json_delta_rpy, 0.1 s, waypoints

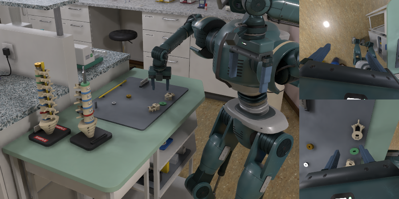R 158 -458 894, -14 -21 -97, -82 58 0, 61. L 323 334 1261, 0 0 -100, 0 -100 0, 110. Base. Camera 954 999 1639, -40 -80 -44, -89 46 -2

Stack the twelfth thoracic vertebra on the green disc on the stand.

{"right": {"position": {"x": -44.6, "y": -6.3, "z": -18.7}, "rotation": {"roll": 0.8, "pitch": -0.3, "yaw": -14.4}}, "left": {"position": {"x": 0.0, "y": 0.0, "z": 0.5}}, "base": {"forward": 0.0, "left": -0.1, "turn_left": 0.0}}
